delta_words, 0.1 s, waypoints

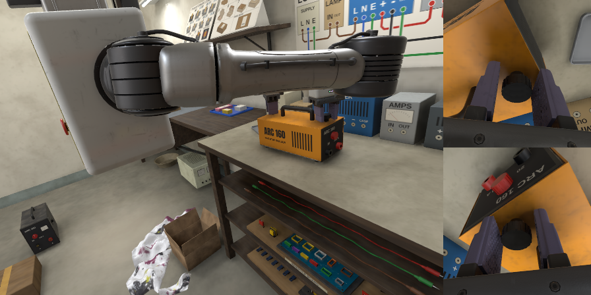R 311 248 761, 0 100 0, -99 0 -16, 36. L 170 248 950, 0 100 0, 2 0 100, 36. Base. Camera 395, -6 37 93, 99 16 0

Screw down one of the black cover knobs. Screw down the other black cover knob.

R right 0 ccw 42 L right 0 ccw 42 B500500500
